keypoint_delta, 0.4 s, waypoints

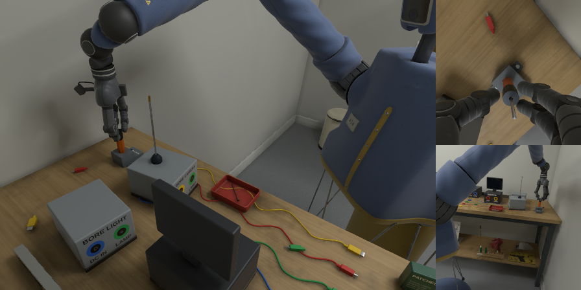R -299 428 718, 0 100 7, -8 -7 99, 25, tips 0 -24 176, 15 23 178, -15 24 178. Base. Camera 552, 2 55 84, 100 -3 0

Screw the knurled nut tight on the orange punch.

R506500504514499514468500476t500505500i500494500m500495500 B500500500
